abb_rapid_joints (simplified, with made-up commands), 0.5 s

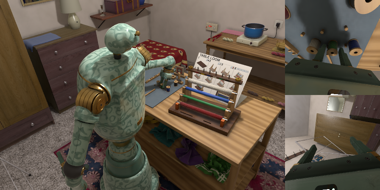R joints 1 38 -108 54 -83 109 -144, -229 -271 786, -80 45 40, -14 52 -85, 110. L joints -37 35 57 87 106 -135 -126, 42 607 819, -22 -26 -94, 75 -66 0, 42. Torso joints 348. Base. Camera 627 -808 1767, -40 73 -56, 90 44 -7
T_ROB_R: MoveAbsJ [1.2,37.6,-107.8,54.1,-82.9,108.7,-143.9], v10, fine, tool0;
T_ROB_R: g_MoveTo 110.0;
T_ROB_L: MoveAbsJ [-37.3,35.0,56.5,87.2,105.6,-135.1,-126.0], v10, fine, tool0;
T_ROB_L: g_MoveTo 42.1;
Set_torso [348.2];
Set_base [0.0,0.0,0.0];

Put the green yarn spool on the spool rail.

T_ROB_L: MoveAbsJ [-38.3,35.5,56.8,87.7,107.0,-135.3,-125.0], v10, fine, tool0;
T_ROB_L: g_MoveTo 0.2;
